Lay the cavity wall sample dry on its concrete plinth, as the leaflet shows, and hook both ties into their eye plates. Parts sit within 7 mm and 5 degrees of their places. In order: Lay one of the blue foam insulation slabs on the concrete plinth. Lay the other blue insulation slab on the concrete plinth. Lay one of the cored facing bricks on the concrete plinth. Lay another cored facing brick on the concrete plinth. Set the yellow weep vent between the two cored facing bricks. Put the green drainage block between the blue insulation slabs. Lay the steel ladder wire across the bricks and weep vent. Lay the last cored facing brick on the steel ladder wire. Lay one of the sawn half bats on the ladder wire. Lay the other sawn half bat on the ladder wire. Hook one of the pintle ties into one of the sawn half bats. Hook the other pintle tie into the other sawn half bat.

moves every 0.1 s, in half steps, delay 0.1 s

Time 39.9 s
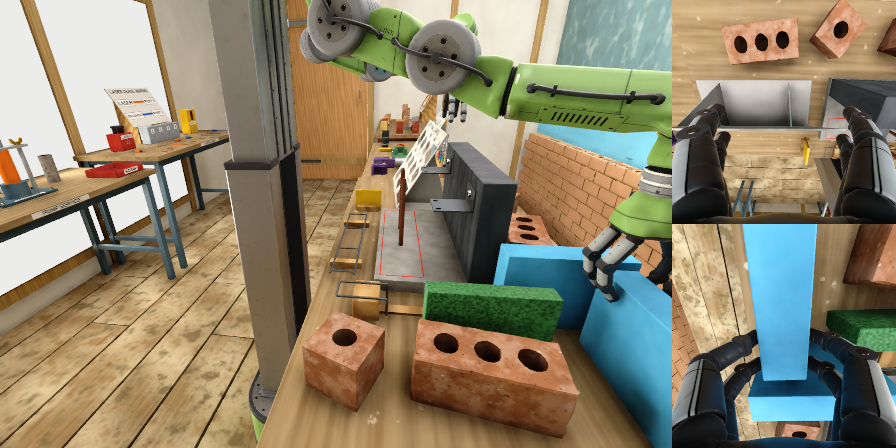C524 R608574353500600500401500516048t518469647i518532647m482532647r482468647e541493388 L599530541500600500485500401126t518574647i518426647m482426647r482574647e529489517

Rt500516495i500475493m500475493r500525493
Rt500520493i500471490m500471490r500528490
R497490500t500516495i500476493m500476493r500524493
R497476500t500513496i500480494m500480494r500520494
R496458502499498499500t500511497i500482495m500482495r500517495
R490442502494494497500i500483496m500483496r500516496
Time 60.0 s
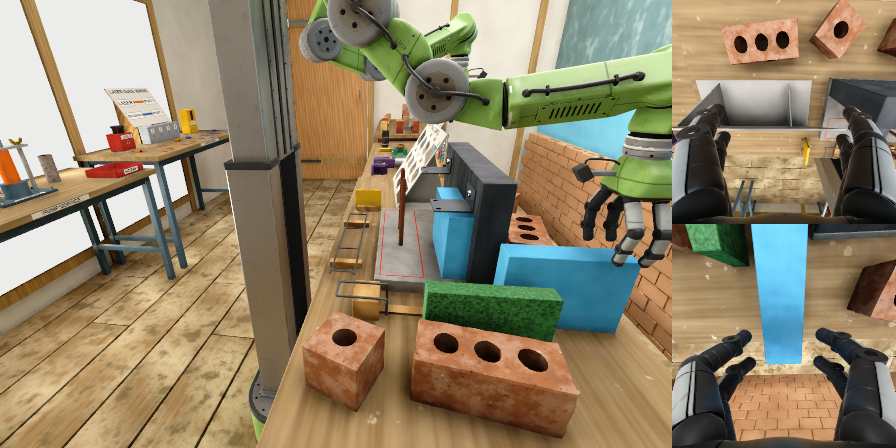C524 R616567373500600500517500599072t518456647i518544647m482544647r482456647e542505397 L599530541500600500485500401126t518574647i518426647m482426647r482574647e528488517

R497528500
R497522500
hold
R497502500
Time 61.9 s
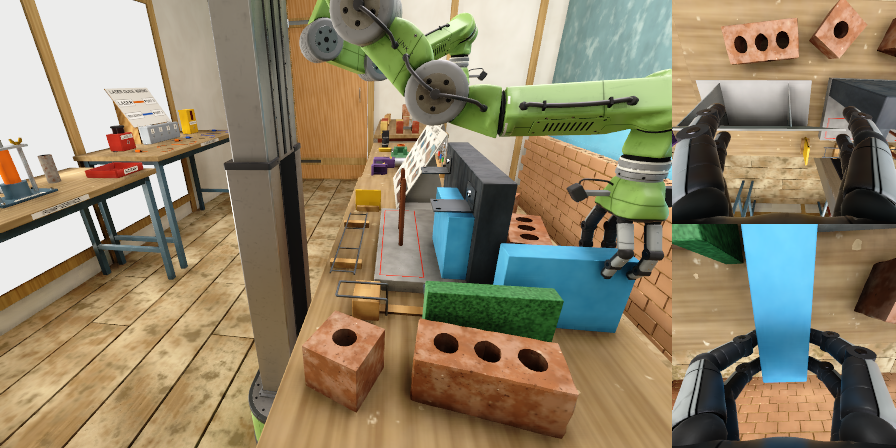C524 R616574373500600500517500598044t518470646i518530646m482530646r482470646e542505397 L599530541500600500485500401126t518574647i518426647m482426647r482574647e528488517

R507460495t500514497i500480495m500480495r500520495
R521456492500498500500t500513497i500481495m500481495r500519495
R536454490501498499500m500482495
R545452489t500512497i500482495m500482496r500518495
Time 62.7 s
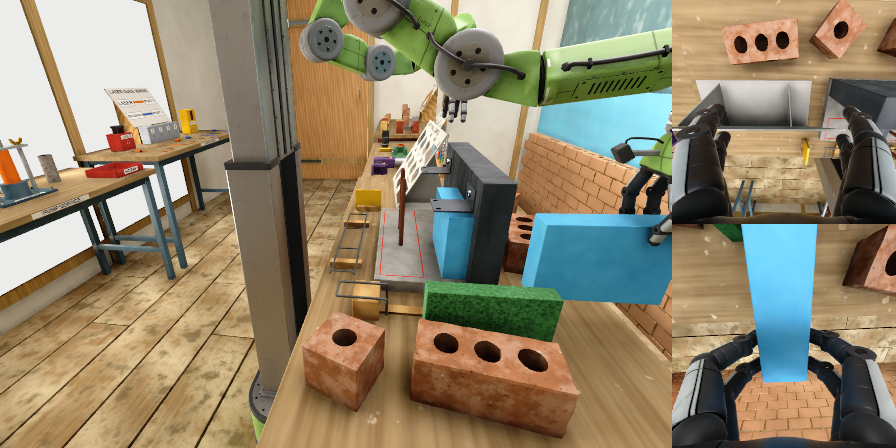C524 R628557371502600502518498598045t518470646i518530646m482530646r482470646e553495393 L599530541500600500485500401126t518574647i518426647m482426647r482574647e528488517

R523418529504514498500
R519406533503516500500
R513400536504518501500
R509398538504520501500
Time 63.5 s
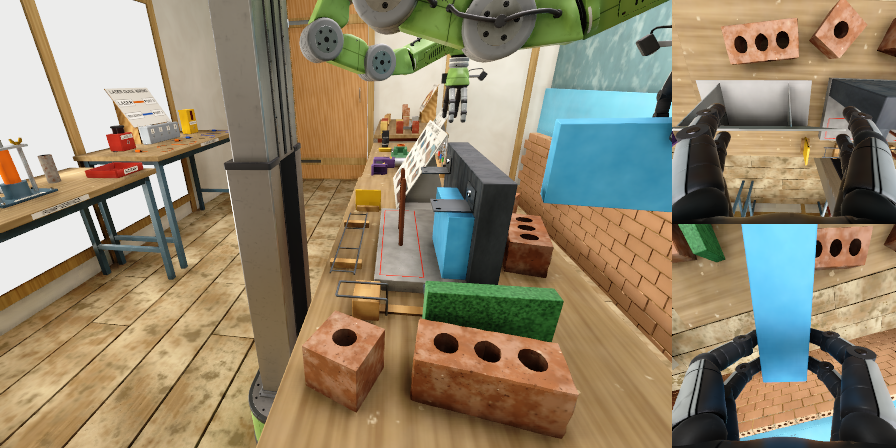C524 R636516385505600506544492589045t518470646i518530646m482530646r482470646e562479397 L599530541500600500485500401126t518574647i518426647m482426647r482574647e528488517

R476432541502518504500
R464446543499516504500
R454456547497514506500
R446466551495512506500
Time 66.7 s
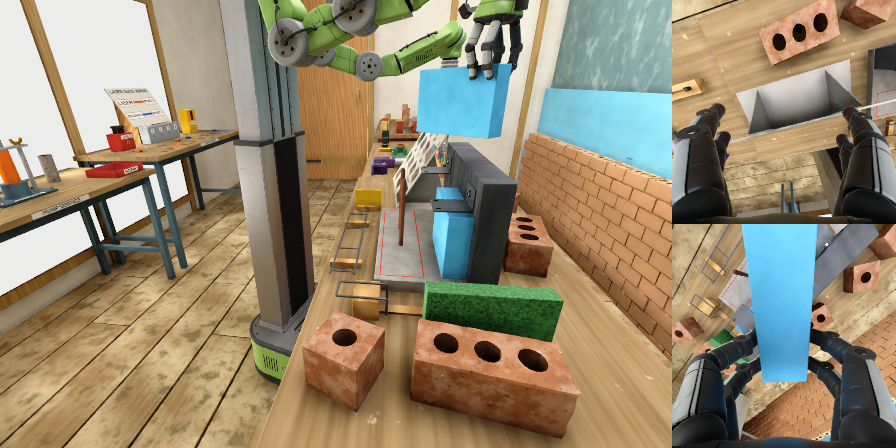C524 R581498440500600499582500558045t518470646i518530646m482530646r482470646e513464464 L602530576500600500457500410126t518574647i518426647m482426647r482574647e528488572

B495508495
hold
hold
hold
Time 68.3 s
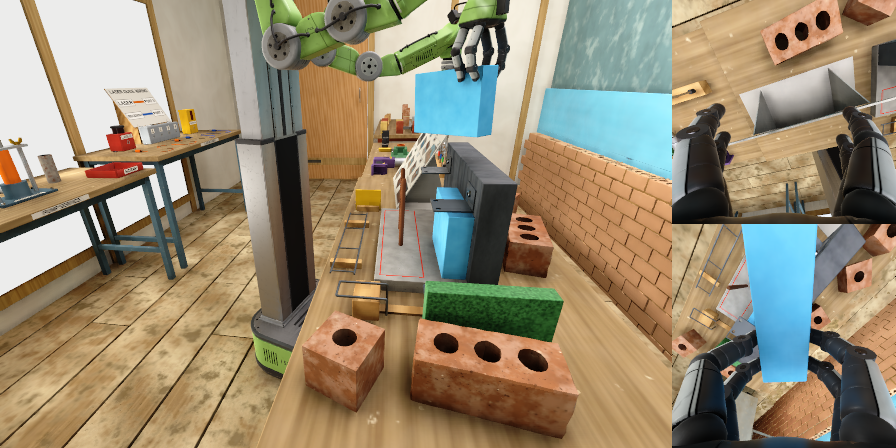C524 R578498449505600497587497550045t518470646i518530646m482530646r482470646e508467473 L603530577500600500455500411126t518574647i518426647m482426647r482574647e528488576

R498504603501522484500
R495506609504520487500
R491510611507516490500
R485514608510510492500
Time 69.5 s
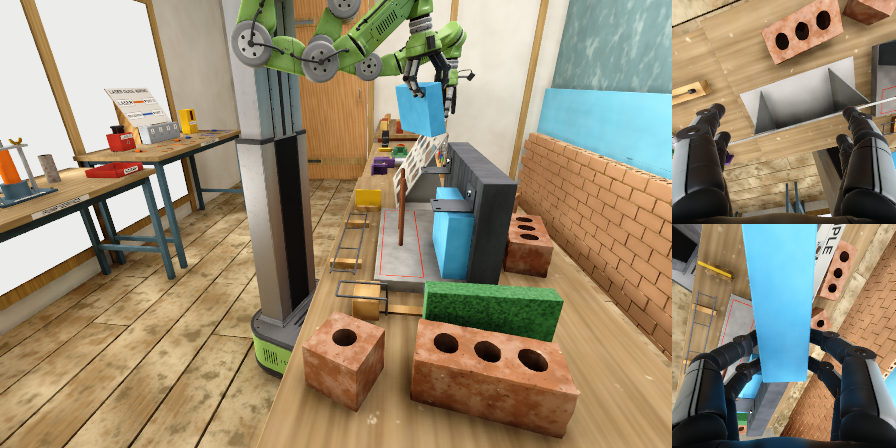C524 R563508507523597508594476525045t518470646i518530646m482530646r482470646e484490491 L603530578500600500455500411126t518574647i518426647m482426647r482574647e528488576

R422534505506504503500
R423536492503504503500i500483495m500483496r500517496e423522487
R430538482502504504500e424512485
R444540473500504506500e439512487
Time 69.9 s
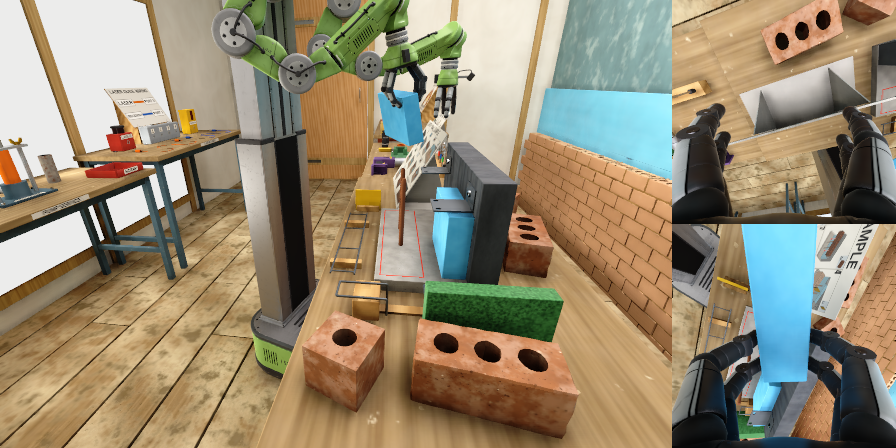C524 R550514508522597511594476522045t518470646i518530646m482530646r482470646e472495489 L603530578500600500455500411126t518574647i518426647m482426647r482574647e528487576

R459542468499502507500
R476540461496500507500
R488540457495500509500
R502546448494500513500
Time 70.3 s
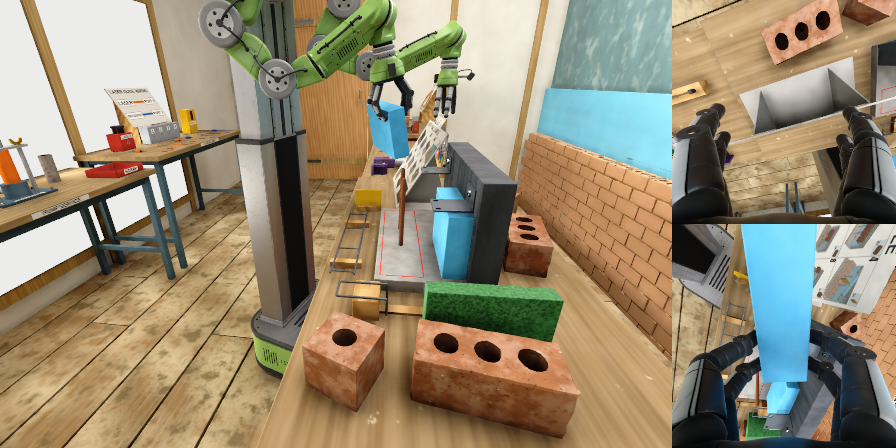C524 R541523501519598509596480521045t518469646i518530646m482530646r482470646e461497487 L603529577500600500455500411126t518574647i518426647m482426647r482574647e528488576

R517554440492498515500
R531560433492498515500
R539562433492496515500
R541560440492496512500
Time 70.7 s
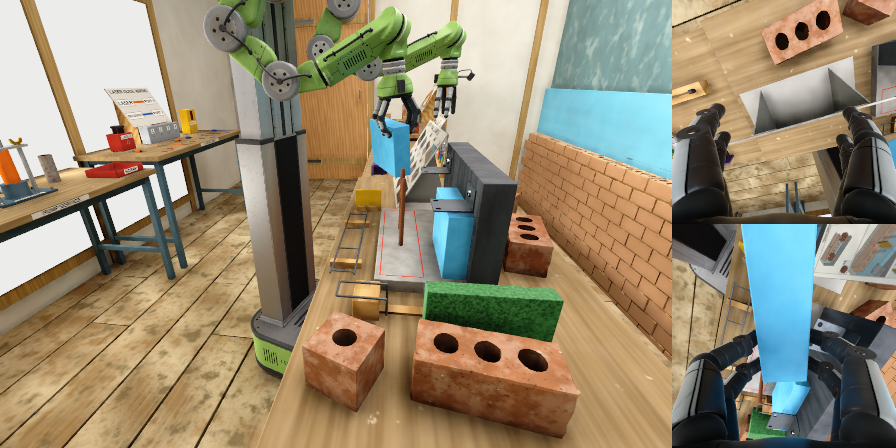C524 R544534489509599505597490522045t518469646i518530646m482530646r482470646e466498487 L603530577500600500455500411126t518574647i518426647m482426647r482574647e528488576

R536556454492498509500
R524548471495498506500
R512536484
R504520493
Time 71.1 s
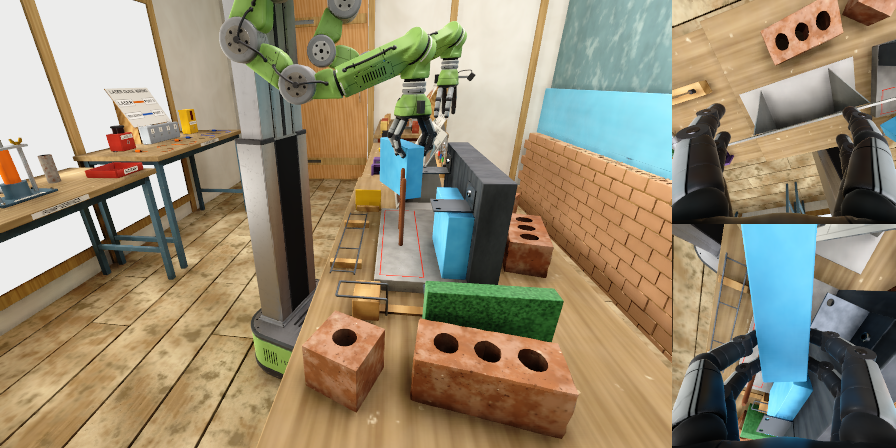C524 R552547479500600501597500525045t518469646i518530646m482530646r482470646e476501486 L603530577500600500455500411126t518574647i518426647m482426647r482574647e528488576

hold
hold
hold
hold
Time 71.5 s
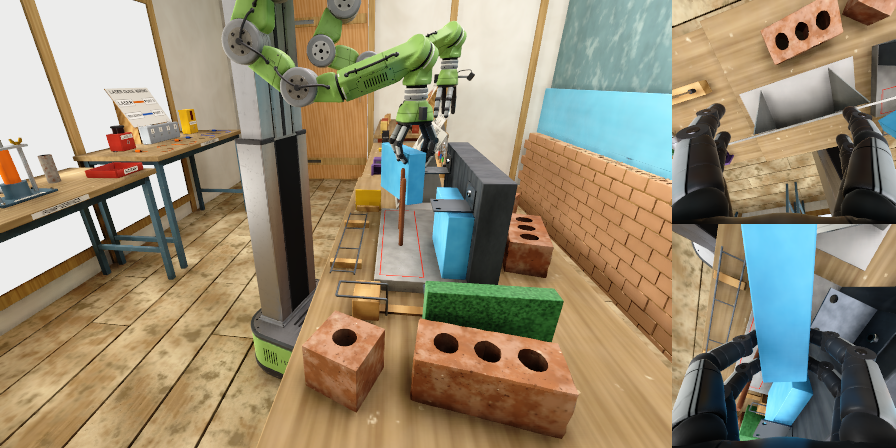C524 R552549478500600500597499525045t518469646i518530646m482530646r482470646e477502486 L602530577500600500455500411126t518574647i518426647m482426647r482574647e528488576

R502500486
R506498467
R509498451
R512500443
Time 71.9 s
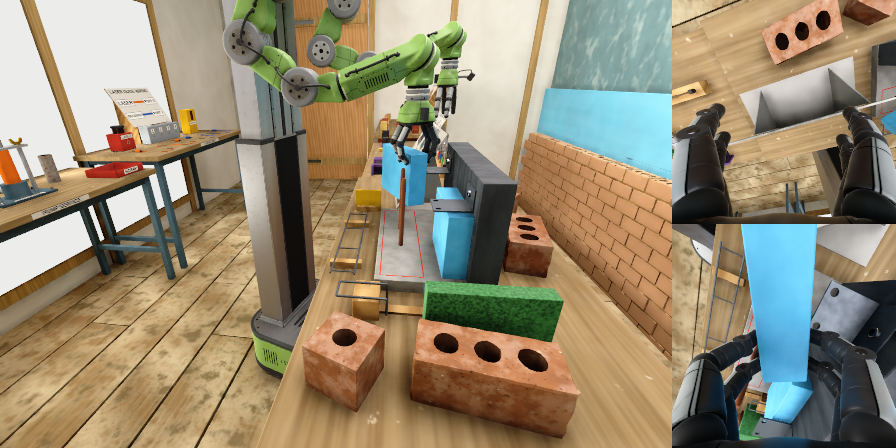C524 R553549475501600500597499525045t518469646i518530646m482530646r482470646e478502485 L603530577500600500455500411126t518574647i518426647m482426647r482574647e528488576

R510504444501500501500
R509508451
R507520460
R507530469
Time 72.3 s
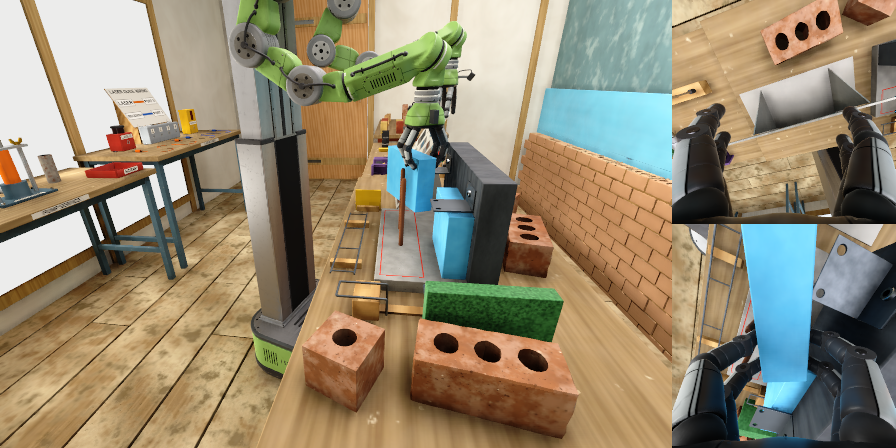C524 R556551464500600502597500525045t518469646i518530646m482530646r482470646e482501482 L603530577500600500455500411126t518574647i518426647m482426647r482574647e528488576

R502538480
R500544492
R497548497500500497500
R499546499
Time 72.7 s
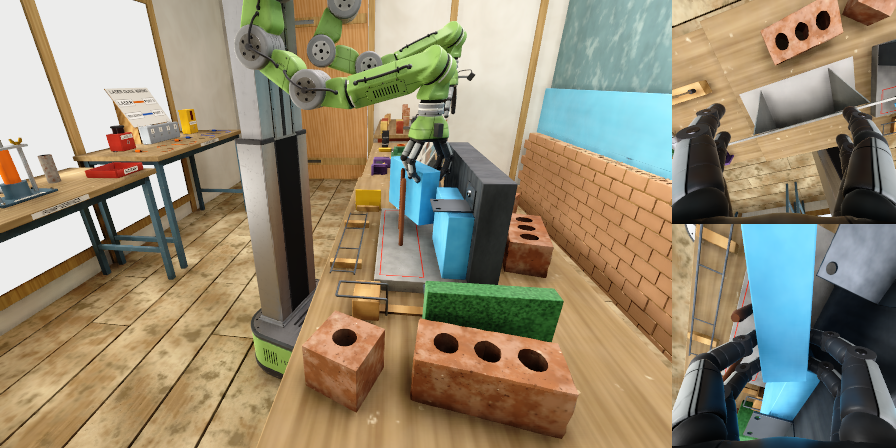C524 R557559459499600501597500525045t518469646i518530646m482530646r482470646e484504481 L603530577500600500455500411126t518574647i518426647m482426647r482574647e528488576

R497534500e497504500
R497522500
R497512500
hold
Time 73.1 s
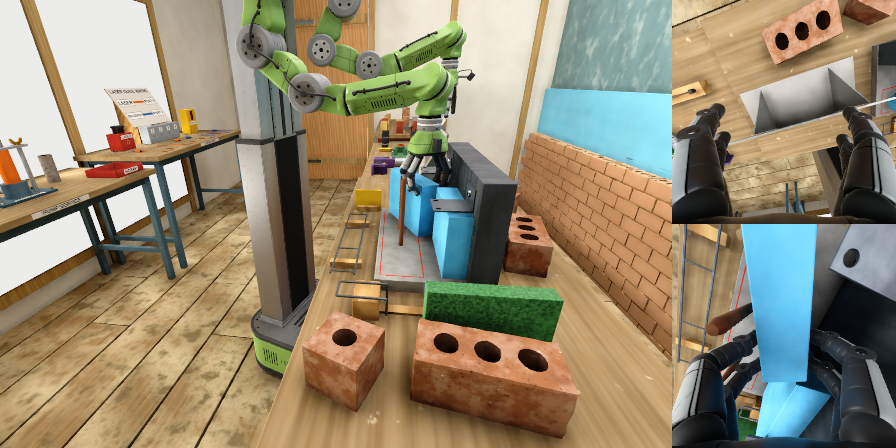C524 R557566459500600501597499525045t518469646i518530646m482530646r482470646e483506481 L603530577500600500455500411126t518574647i518426647m482426647r482574647e528487576

hold
Rt500509498i500487497m500487497r500513497
Rt500503499i500495499m500495499r500505499
Rt500499500i500501500m500501500r500499500
Rt500499500i500501500m500501500r500499500
Rt500498500i500502500m500502500r500498500
Rt500498500i500502500m500502500r500498500
Rt500494500i500506500m500506500r500494500
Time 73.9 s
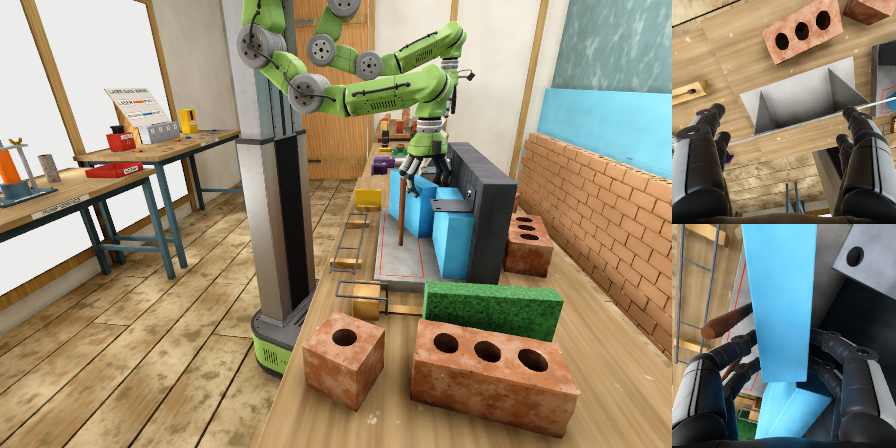C524 R557567459501600501597499525050t518467646i518532646m482533646r482467646e483506481 L603530577500600500455500411126t518574647i518426647m482426647r482574647e528487576

Rt500494500i500507500m500506500r500494500
hold
Rr500497500
R497496500
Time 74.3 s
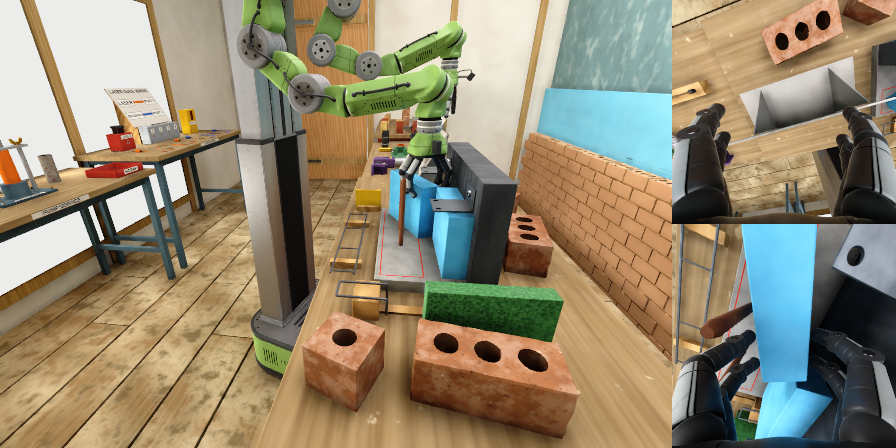C524 R557567459501600501597499525062t518461646i518539646m482538646r482462646e483506481 L603530577500600500455500411126t518574647i518426647m482426647r482574647e528487576

R497486500
R499474501
R499460501
R497450500
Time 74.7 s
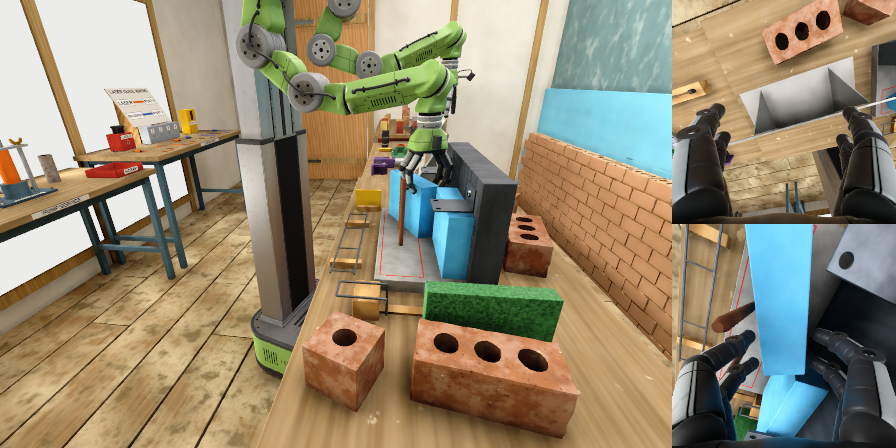C524 R557562459501600501597499525063t518461646i518539646m482538646r482461646e483505481 L603530577500600500455500411126t518574647i518426647m482426647r482574647e528487576

R499448499
R497456500
R497474500
hold
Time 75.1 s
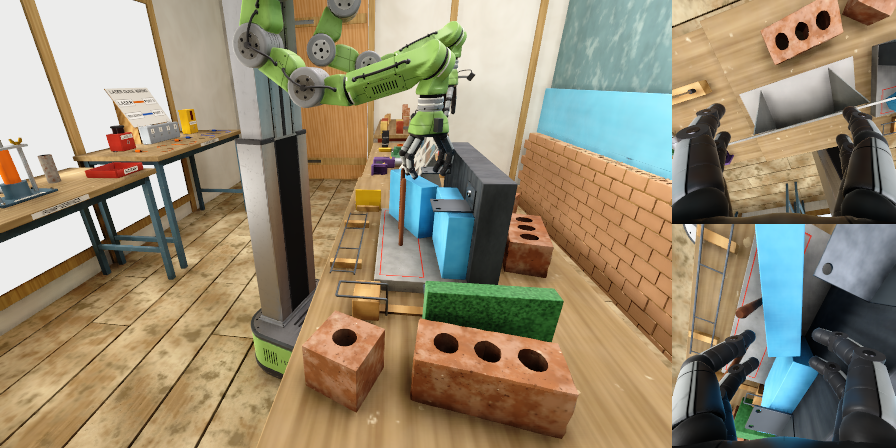C524 R557554459501600501597499525063t518461646i518539646m482538646r482461646e483502481 L603530577500600500455500411126t518574647i518426647m482426647r482574647e528487576

hold
R483492504t500497500i500503500m500504500r500497500
R465484512500502500500t500492500i500508500m500509500r500492500
R449478521499506499500t500486500i500513500m500514500r500486500
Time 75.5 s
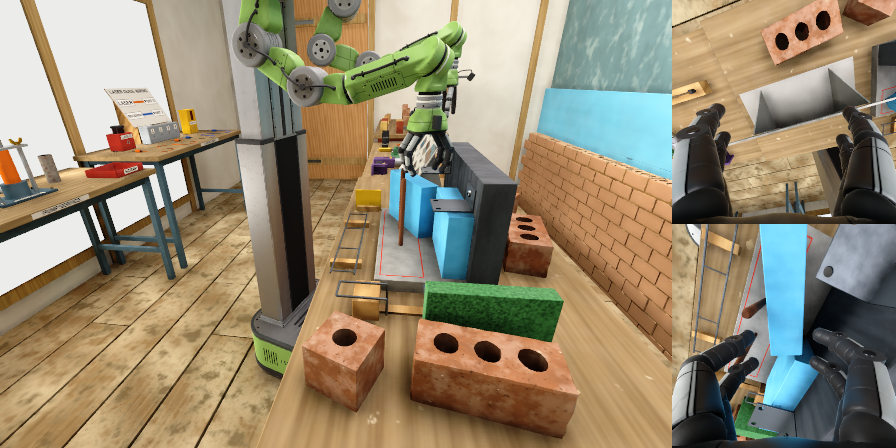C524 R555552459501600501597499525066t518459646i518541646m482540646r482459646e483502481 L603530577500600500455500411126t518574647i518426647m482426647r482574647e528487576

R435476530498510496500t500483500i500517500m500517500r500483500
R421474539500514494500t500482500i500518500m500518500r500482500
R410474548500516494500t500485500i500517500m500517500r500484500
R407478548500516494500i500511500m500511500
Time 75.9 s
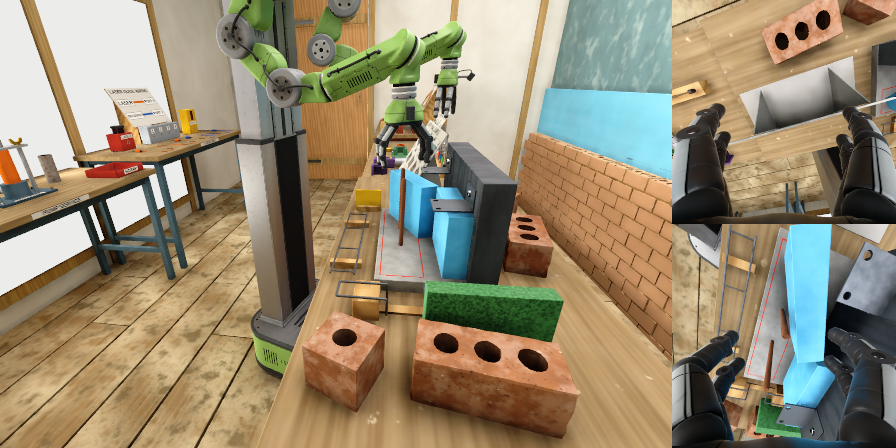C524 R541547466505600500598495517105t518439646i518560647m482560647r482440647e469502486 L602530577500600500455500411126t518574647i518426647m482426647r482574647e528487576

R412486547501516496500
R423498540501514496500
R438512533501512499500t500499500
R452530526503512500500
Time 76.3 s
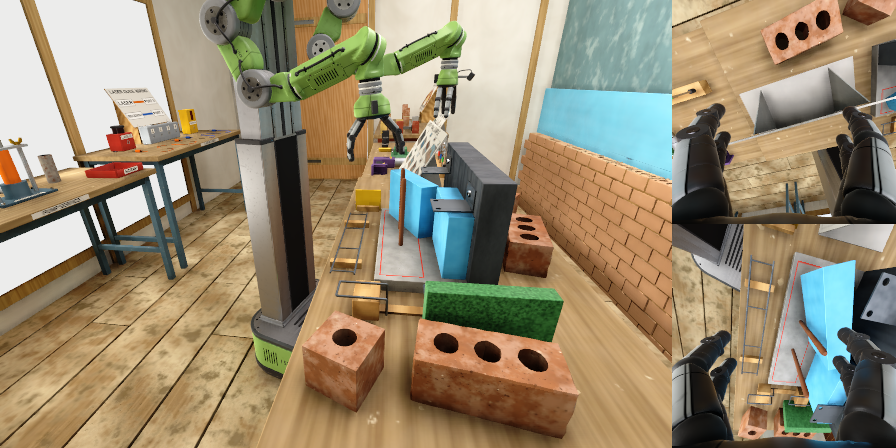C524 R524545475509600499599491506120t518432646i518568647m482568646r482432647e448502491 L602530577500600500455500411126t518574647i518426647m482426647r482574647e528487576

R463546520503514500500
R474566517501516499500
R481584515501516499500
R488598510501514499500
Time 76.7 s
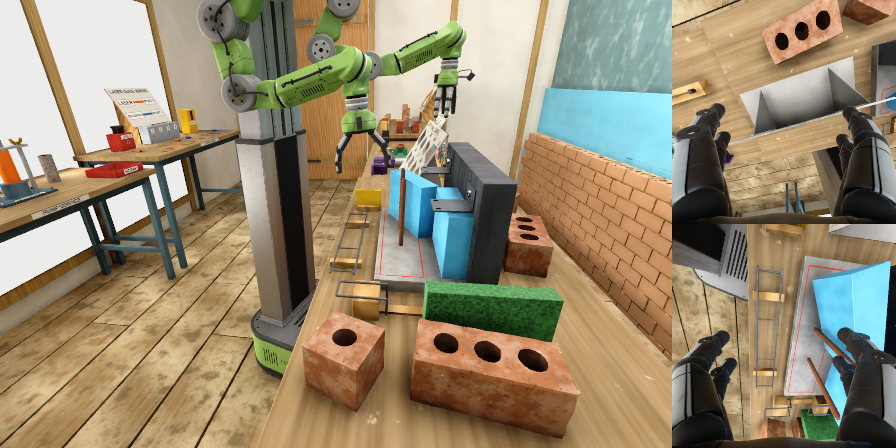C524 R517559480510600499599490494121t518432646i518568647m482568646r482432647e435506492 L602530577500600500455500411126t518574647i518426647m482426647r482574647e528487576

R493606510500514497500
R499606507500512494500
R503598506500508494500
R509584502500506494500
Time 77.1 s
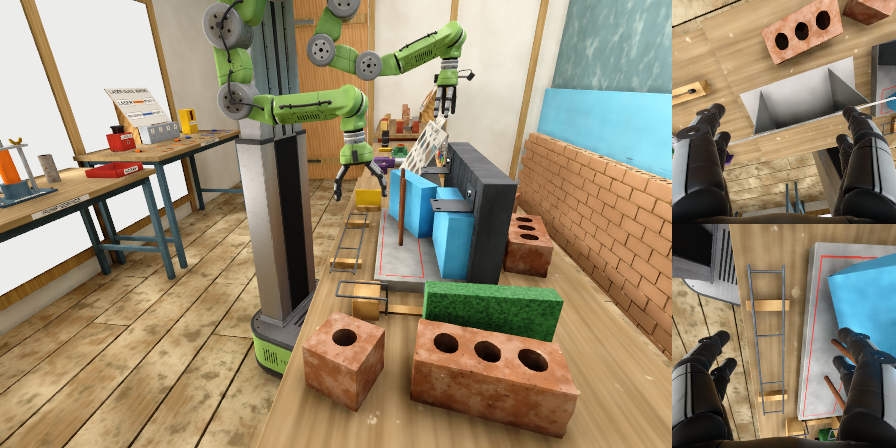C524 R517581481511599498598488486121t518432646i518568647m482568646r482432647e433510491 L602530577500600500455500411126t518574647i518426647m482426647r482574647e528487576

R513568501
R517548499500502497500
R518528501
R526512504
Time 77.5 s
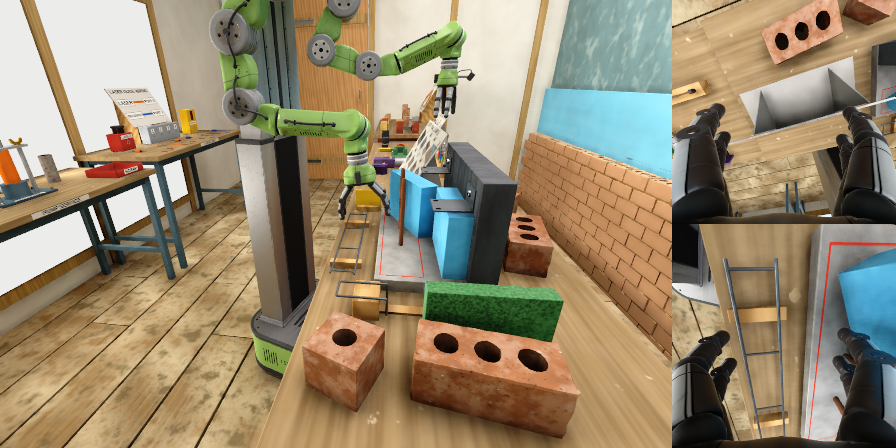C524 R520592481513599498598487484121t518432646i518568647m482568646r482432647e437513490 L603530577500600500455500411126t518574647i518426647m482426647r482574647e528487576

R536504508
R540500512
R540498512
R542498511
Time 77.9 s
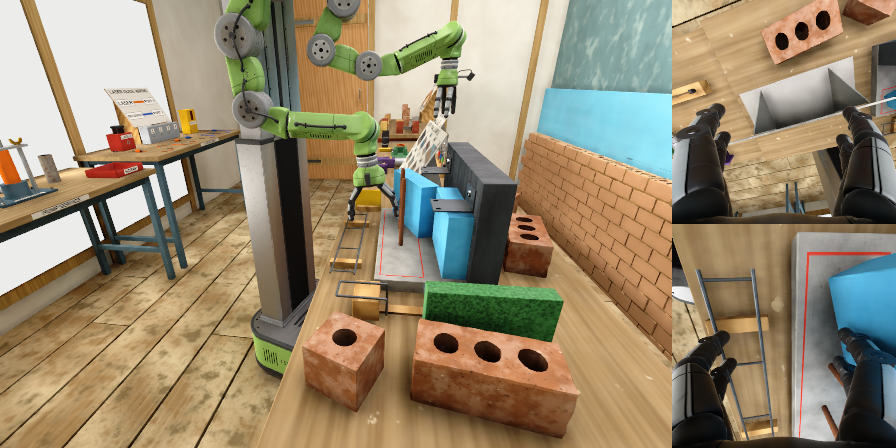C524 R527592483513599497598487484121t518432646i518568647m482568646r482432647e443515489 L603530577500600500455500411126t518574647i518426647m482426647r482574647e528487576

R544498508
R544498505
R541498502
R537500498
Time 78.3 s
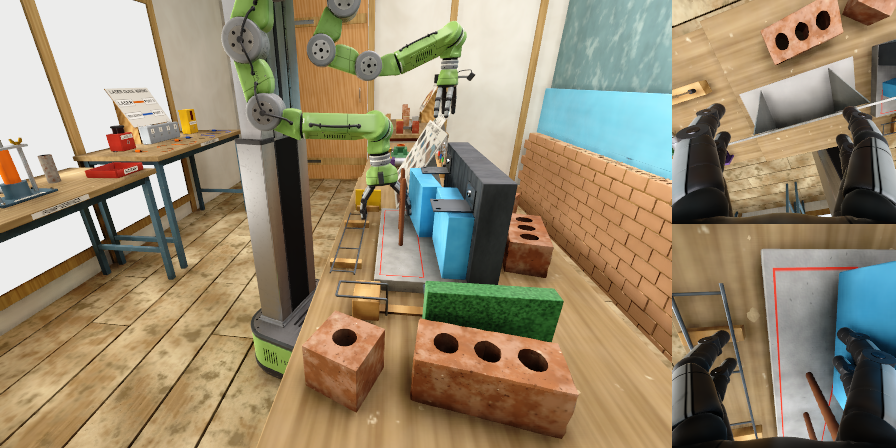C524 R537592485513599498598487484121t518432646i518568647m482568646r482432647e452517488 L603530577500600500455500411126t518574647i518426647m482426647r482574647e528487576

R534500496
R534498493
R534498493
R529498494
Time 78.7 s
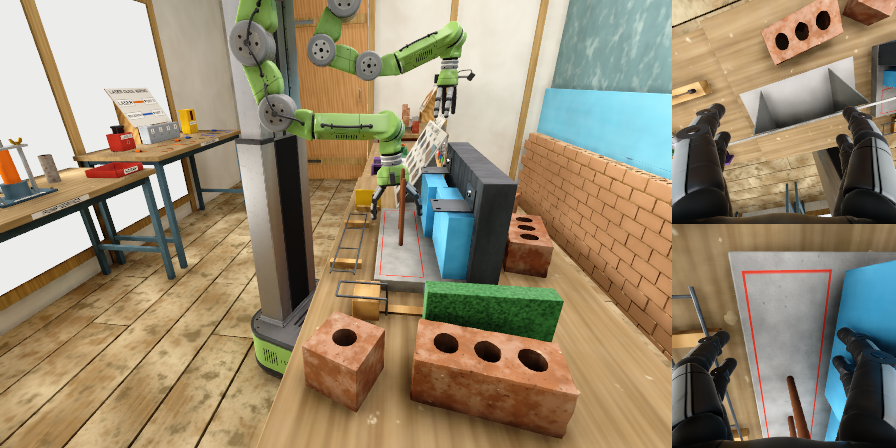C524 R545592484513599498598487484121t518432646i518568647m482568647r482432647e459518487 L603530577500600500455500411126t518574647i518426647m482426647r482574647e528487576

R522498496
R513498498
R503498500
R487500502
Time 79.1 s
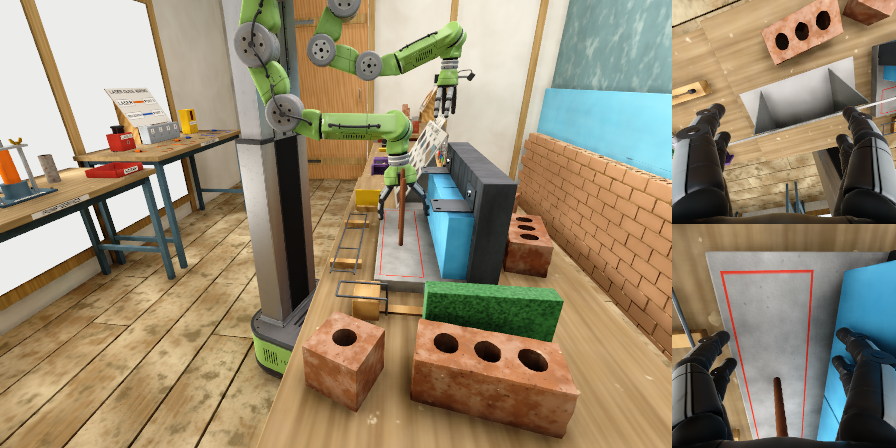C524 R549592483513599498598487484120t518432646i518567647m482567647r482432647e465518487 L603530577500600500455500411126t518574647i518426647m482426647r482574647e528487576

R475500504
R463500505
R462498506
R473498505
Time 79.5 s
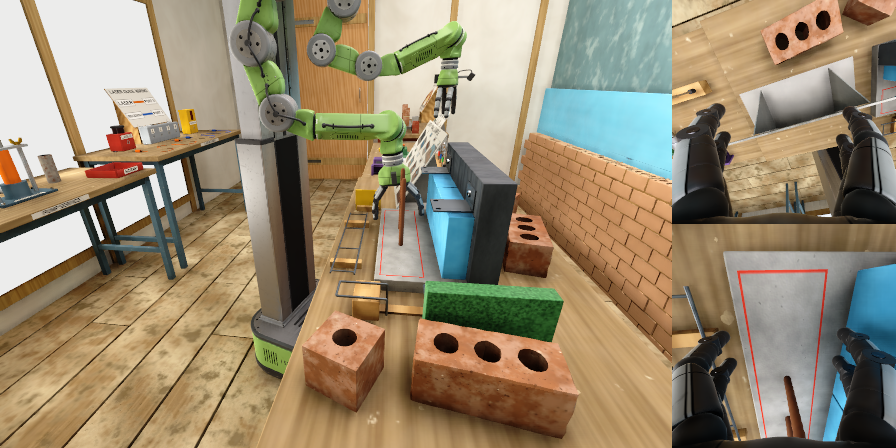C524 R544592484513599498598486484121t518432646i518568647m482568647r482432647e460518487 L603530577500600500455500411126t518574647i518426647m482426647r482574647e528487576

hold
R499500499
hold
hold
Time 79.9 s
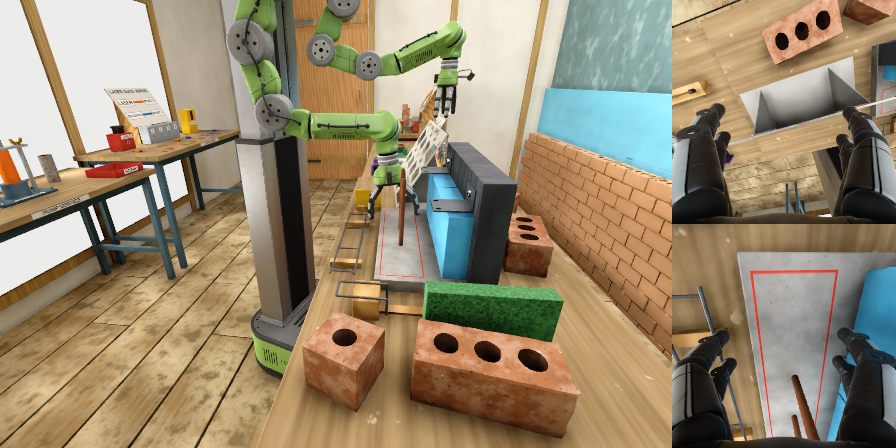C524 R542592484513599498598486484121t518432646i518568647m482568647r482432647e457517488 L603530577500600500455500411126t518574647i518426647m482426647r482574647e528487576

hold
hold
R493482502 L504492493500506500500t500494500i500506500m500506500r500494500
R489464506500498500500 L515488484500514503500t500489500i500511500m500511500r500489500
R479450511500494500500 L526486475500522503500t500494502i500509503m500509503r500491503
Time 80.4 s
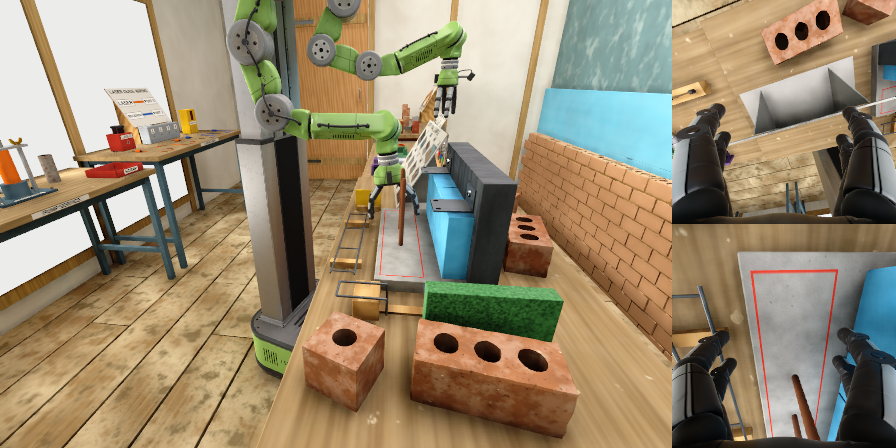C524 R541591484513599498598487484121t518432646i518568647m482568647r482432647e457517488 L603529577500600500454500411126t518573647i518427647m482427647r482573647e529487576

R468440514500490500500 L534486469502528504500t500501500i500500499m500500499r500500499
R456432519503486500500 L541492464502532504500t500500499i500502499m500502499r500498499
R450426522503484500500 L546500461500536503500i500501499m500501499r500499499
R460426517503482500500 L548514462499538501500t500496499i500502499m500502499r500498499
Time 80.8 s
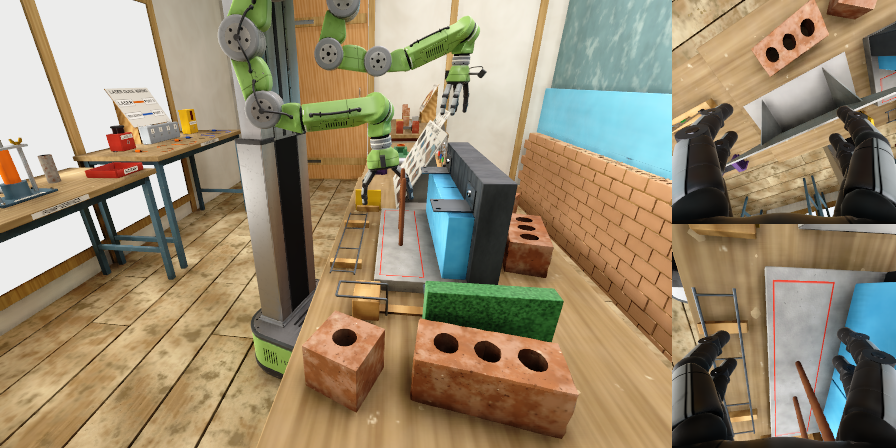C524 R535579487514599499599486490121t518432646i518568647m482568647r482432647e449515487 L610527571496600501437499422117t518567647i518435647m482435647r482565647e538484574

R475430507504482498500 L548528465499540499500t500493502i500510502m500510502r500490502
R491432495506482500500 L545546468499540499500t500485502i500523502m500523502r500477502
R508432483506484500500 L541558473497540497500t500499501i500503501m500503501r500497501
R527428468506484500500 L533568476496540496500t500504498i500492498m500492498r500508498
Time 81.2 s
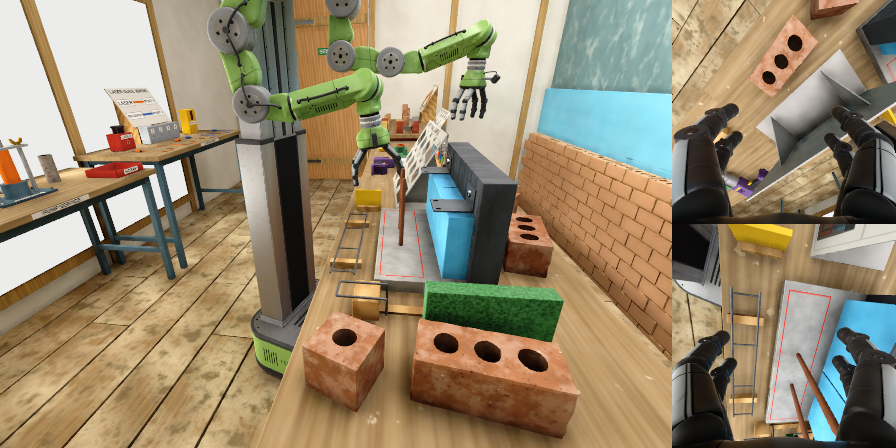C524 R530564489515599504599485503121t518432646i518568647m482568647r482432647e444511488 L621533563495600502418497443098t518559648i518445648m482445648r482555648e549486571

R539426454504486501500 L526574478496540496500t500508498
R547428440503492503500 L519580479497538494500
R549432431503496506500 L513582480497538494500
R550436424502498507500 L508584480497540494500i500499500m500499500r500501500
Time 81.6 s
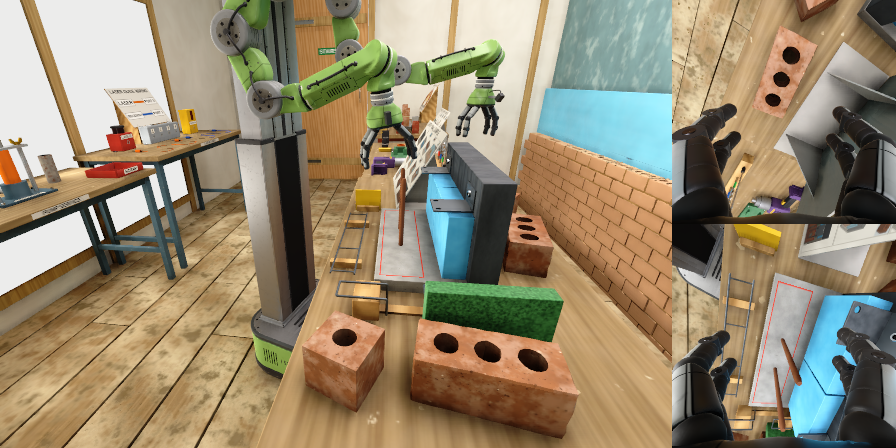C524 R537549480514599509598485511121t518432646i518568647m482568647r482432647e456509489 L627548558496600501405496468109t518563646i518438647m482438647r482562647e554493569

R550440421498500509500 L505582480498538493500
R546442417496504510500 L502582483498532493500
R540444415496506510500 L499578486500526494500
R531448409496508510500 L498564493501518496500
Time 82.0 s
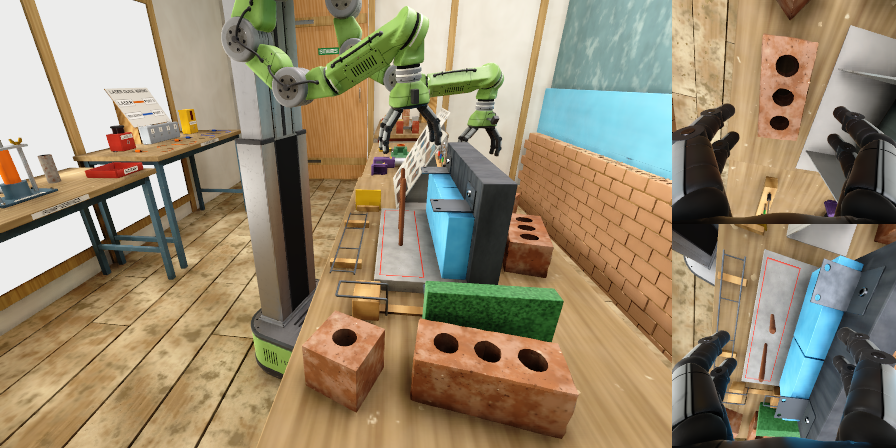C524 R548536464508599509599491511121t518432646i518568647m482568647r482432647e475500483 L629566554499600500400499495110t518563646i518437647m482437647r482563647e554499567

R521454406495510512500 L497548497500510497500
R507462406493512510500e542434463 L497526500e500508500
R492472411493512507500 L497508500e497510500
R471482419495512506500 Le497506500
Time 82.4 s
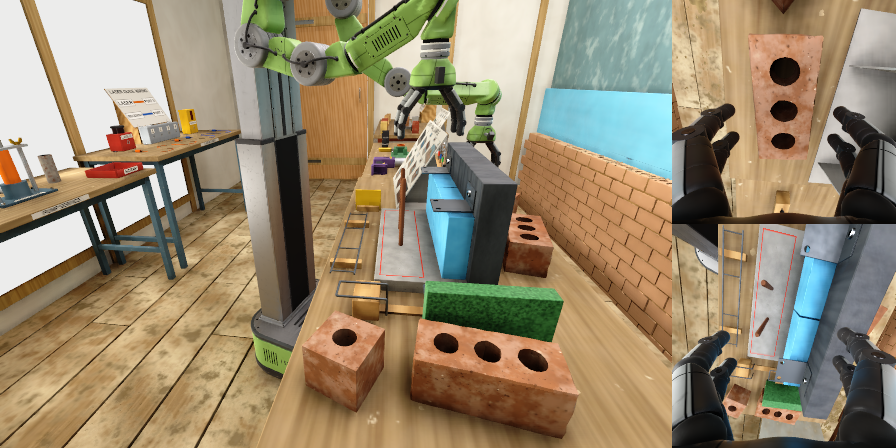C524 R553526442500600506600500503121t518432646i518568647m482568647r482432647e489485473 L630576553500600500400500504110t518563646i518437647m482437647r482563647e554502567

R454490423494512503500
R437498426493512502500
R423506430494512500500
R412512436496512502500
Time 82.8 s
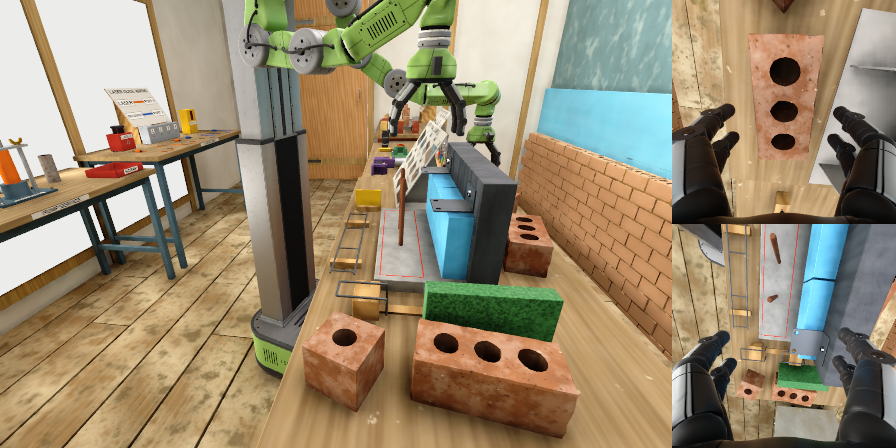C524 R545524427498600503600502496121t518432646i518568647m482568647r482432647e487483470 L629577553500600500400500503110t518563646i518437647m482437647r482563647e554502567

R410516445497512500500
R416518453496510499500
R425516464497508497500
R438514473499506499500
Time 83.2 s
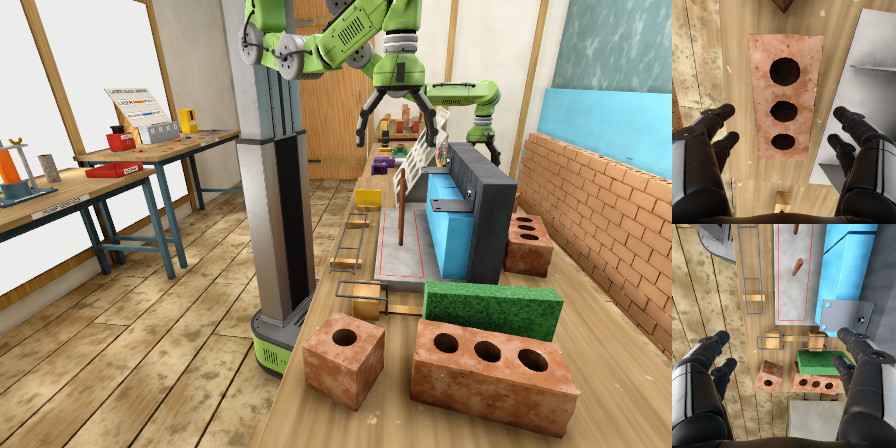C524 R527527415499600501599501487121t518432646i518568647m482568647r482432647e479486469 L629577553500600500400500503110t518563646i518437647m482437647r482563647e554502567

R452510481499504501500
R474506490499504501500
R491502498
hold
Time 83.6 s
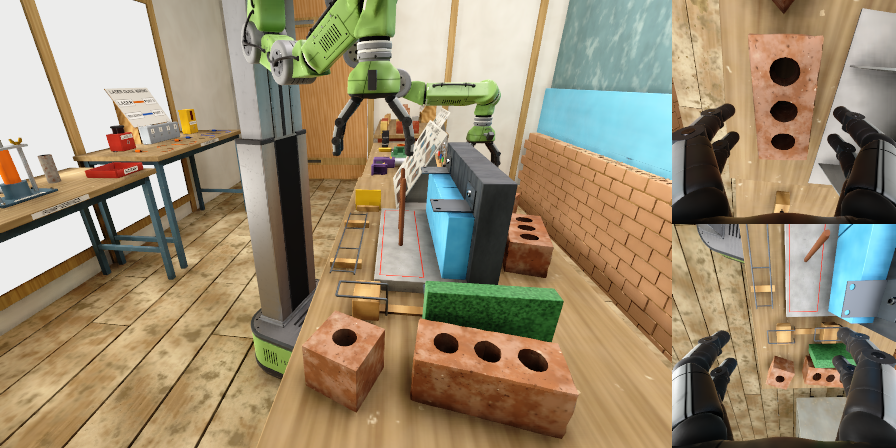C524 R518529410500600500599500484121t518432646i518568647m482568647r482432647e475488470 L629577553500600500400500503110t518563646i518437647m482437647r482563647e554502567

hold
hold
L499514499
L499528499
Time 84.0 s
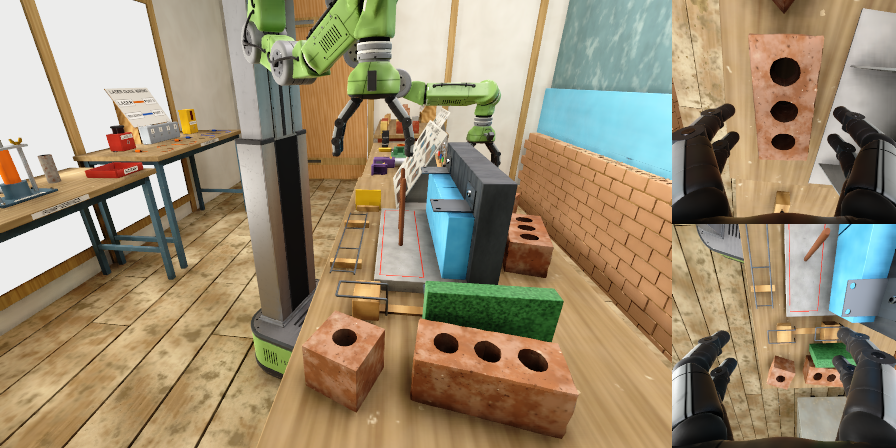C524 R518530410500600500599500483121t518432646i518568647m482568647r482432647e475489470 L630577553500600500400500503110t518563646i518437647m482437647r482563647e554502567

L499538499
L499540499
L497540500
L497536500
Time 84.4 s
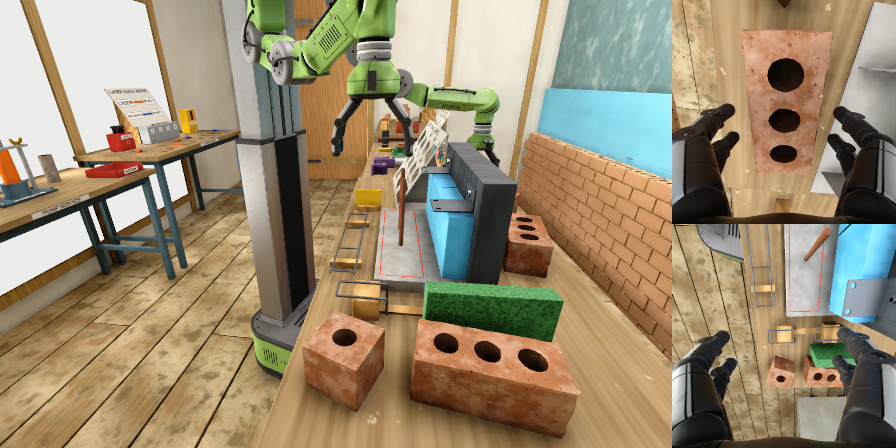C524 R518530410500600500599500483121t518432646i518568647m482568647r482432647e475489470 L630585552500600500400500503110t518563646i518437647m482437647r482563647e557502566

L497530500500500497500
L499522501
L499512501
hold
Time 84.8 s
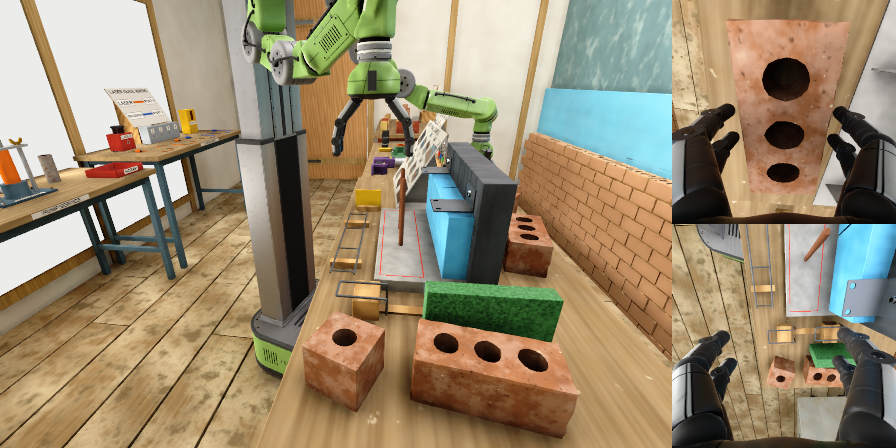C524 R518530410500600500599500483121t518432646i518568647m482568647r482432647e475489470 L630591552500600500400500503110t518563646i518437647m482437647r482563647e558502566

hold
hold
Lt500493500i500506500m500506500r500494500
Lt500488500i500511500m500511500r500489500
Lt500488500i500512500m500512500r500488500
